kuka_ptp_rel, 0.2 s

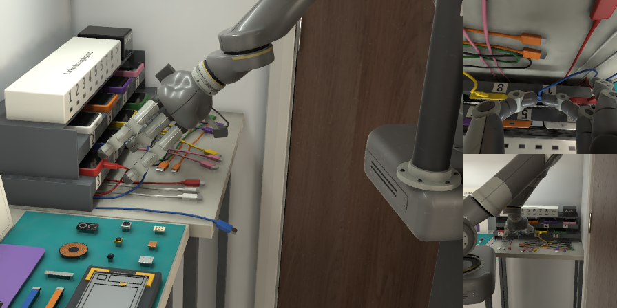R joints -7 48 66 128 -142 35 -1, 304 560 907, 20 69 -69, -96 27 0, 4, tips 0 -16 158, 30 101 173, 0 12 160, -30 97 175. Torso joints 708. Base. Camera -944 607 1415, 90 -17 -39, -17 -99 4

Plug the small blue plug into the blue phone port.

GRIP(0.0)
SET_thumb({thumb_x 0.0, thumb_y -0.9, thumb_z 0.1})
SET_index({index_x 0.0, index_y -3.0, index_z 1.7})
SET_middle({middle_x 0.0, middle_y 1.0, middle_z 0.0})
SET_ring({ring_x 0.0, ring_y -1.2, ring_z 0.1})
